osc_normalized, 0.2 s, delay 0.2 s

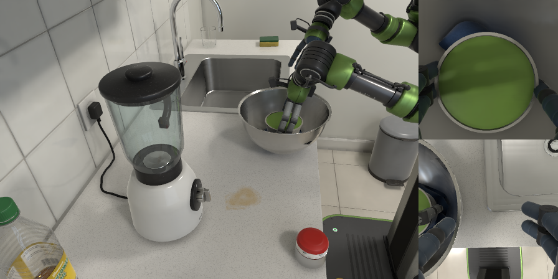R 393 -65 336, 44 8 -90, 3 -100 -7, 75, tips 0 -47 145, 12 45 147, -12 46 146. L 417 107 247, 28 0 -96, 1 -100 0, 97, tips 0 57 146, 12 -58 147, -12 -56 147. Camera 422 945 784, 21 -78 -58, -98 -21 -7

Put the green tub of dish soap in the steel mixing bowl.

[0.001, -0.002, -0.003, 0.000, 0.000, 0.000, -0.20, 0.000, 0.000, 0.000, 0.000, 0.000, 0.000, 0.000, 0.000, 0.000, -0.001, 0.001, -0.041, 0.000, 0.000, 0.000, -0.31, 0.000, 0.000, 0.000, 0.000, 0.000, 0.000, 0.000, 0.000, 0.000]
